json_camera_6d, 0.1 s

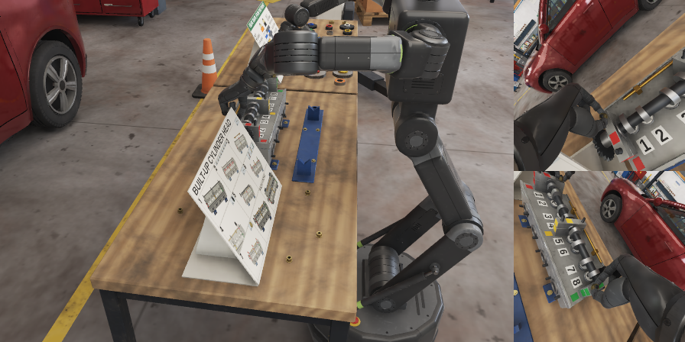R 62 -367 1784, 2 84 55, -90 26 -36, 1, tips 15 35 124, 16 57 125, 7 45 64, -10 41 57, -22 41 52. L -71 -162 1474, 1 84 55, 96 13 -23, 1, tips 15 -35 124, 16 -57 125, 6 -44 64, -10 -41 57, -21 -41 52. Base. Camera 860, -1 -84 -55
{"right": {"position": [0.062, -0.367, 1.784], "rotation": [0.439, 0.483, -0.758, -0.898, 0.255, -0.358], "gripper": 0.001, "thumb": [0.015, 0.035, 0.124], "index": [0.016, 0.057, 0.125], "middle": [0.007, 0.045, 0.064], "ring": [-0.010, 0.041, 0.057], "little": [-0.022, 0.041, 0.052]}, "left": {"position": [-0.071, -0.162, 1.474], "rotation": [0.264, -0.530, 0.806, 0.964, 0.133, -0.229], "gripper": 0.001, "thumb": [0.015, -0.035, 0.124], "index": [0.016, -0.057, 0.125], "middle": [0.006, -0.044, 0.064], "ring": [-0.010, -0.041, 0.057], "little": [-0.021, -0.041, 0.052]}, "base": [0.000, 0.000, 0.000]}

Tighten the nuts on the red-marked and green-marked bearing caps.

{"right": {"position": [0.062, -0.367, 1.783], "rotation": [0.161, 0.533, -0.831, -0.987, 0.104, -0.125], "gripper": 0.000, "thumb": [0.017, 0.051, 0.118], "index": [0.019, 0.040, 0.119], "middle": [0.007, 0.045, 0.063], "ring": [-0.010, 0.041, 0.056], "little": [-0.022, 0.042, 0.050]}, "left": {"position": [-0.072, -0.162, 1.475], "rotation": [0.523, -0.472, 0.709, 0.852, 0.278, -0.444], "gripper": 0.000, "thumb": [0.016, -0.052, 0.118], "index": [0.019, -0.040, 0.118], "middle": [0.006, -0.045, 0.063], "ring": [-0.011, -0.042, 0.057], "little": [-0.021, -0.040, 0.051]}, "base": [0.000, 0.000, 0.000]}
